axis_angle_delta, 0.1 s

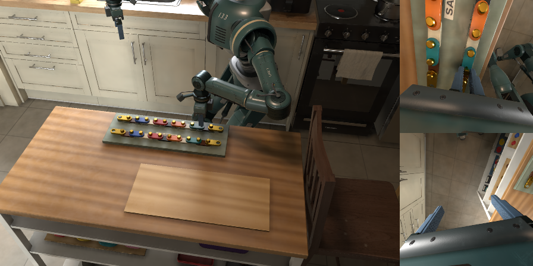R 525 -185 269, 0 0 -100, 0 100 0, 110. L 296 301 64, 0 0 -100, -47 -88 0, 15. Base. Camera 639 1299 1043, -23 -67 -71, -95 32 0

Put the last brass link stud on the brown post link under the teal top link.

left position: 0.0 0.0 -0.6; rotation: 0.72 -0.61 0.32 0.1; gripper: 0.0
base: 0.0 0.0 0.0
